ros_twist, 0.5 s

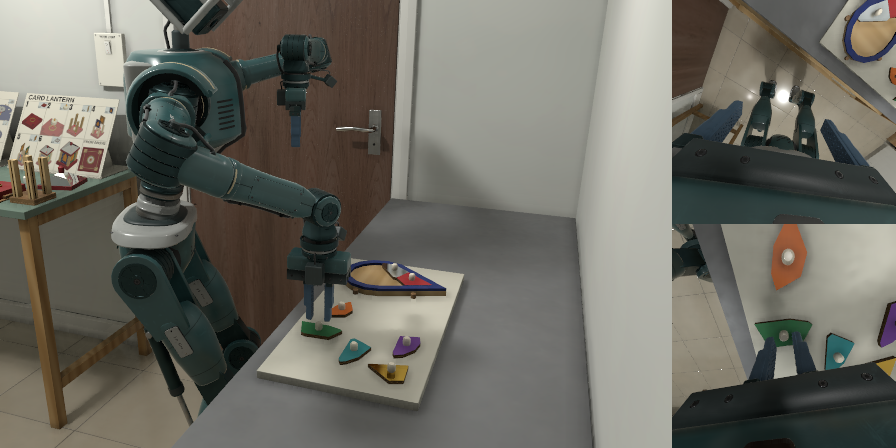R 334 -399 58, 0 0 -100, 97 -24 0, 24. L 282 58 301, 0 0 -100, 0 -100 0, 110. Base. Camera 319 -1470 607, 4 94 -33, 100 -4 2

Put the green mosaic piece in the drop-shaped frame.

right_twist: {linear: {x: -0.002, y: 0.000, z: -0.032}, angular: {x: 0.00, y: 0.00, z: 0.00}}
right_gripper: {position: 0.024}
left_twist: {linear: {x: 0.000, y: 0.000, z: 0.000}, angular: {x: 0.00, y: 0.00, z: 0.00}}
left_gripper: {position: 0.110}
cmd_vel: {linear: {x: 0.000, y: 0.000}, angular: {z: 0.000}}
